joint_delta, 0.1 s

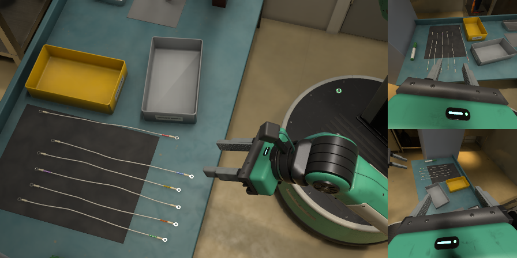R joints 19 59 50 144 -94 109 6, 368 -427 381, 85 11 -52, 31 -89 32, 110. L joints 42 11 -38 109 -136 73 -11, 615 -68 173, 47 -71 -52, -87 -45 -17, 51. Torso joints 571. Camera 845 173 975, -26 -35 -90, -78 62 -1

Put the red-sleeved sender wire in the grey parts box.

L504444459458429514563489
